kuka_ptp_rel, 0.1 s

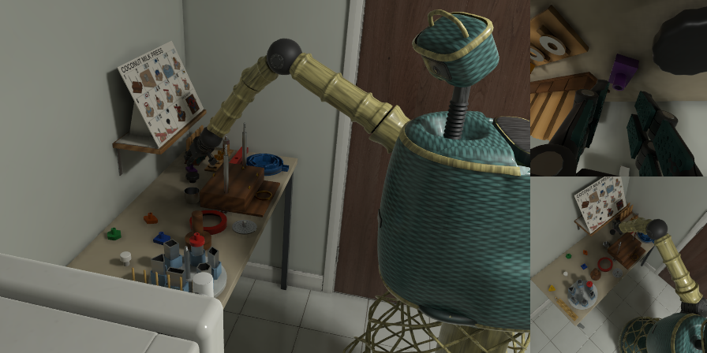R joints 122 19 -16 83 70 16 -47, 890 -679 74, 47 -55 -69, 77 64 1, 34. Torso joints 582. Camera 426 1236 1005, 7 -88 -46, -100 -9 2

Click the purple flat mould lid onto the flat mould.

PTP_REL {A1 -1.44, A2 -0.32, A3 0.22, A4 -1.31, A5 1.67, A6 2.06, A7 0.63}
